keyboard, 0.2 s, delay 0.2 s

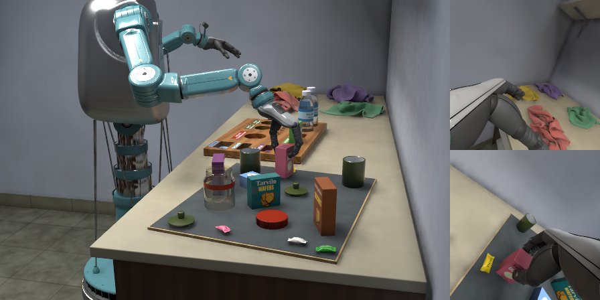R 156 400 1350, 0 100 0, 82 0 -58, 29, tips 15 25 124, 24 69 126, 7 69 125. L 30 237 2343, 74 57 -36, -44 0 -90, 96, tips 15 12 123, 21 -106 124, 4 -106 125. Base. Camera 484, -1 28 96, 100 2 0

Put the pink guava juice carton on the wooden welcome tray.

R> r6 x15
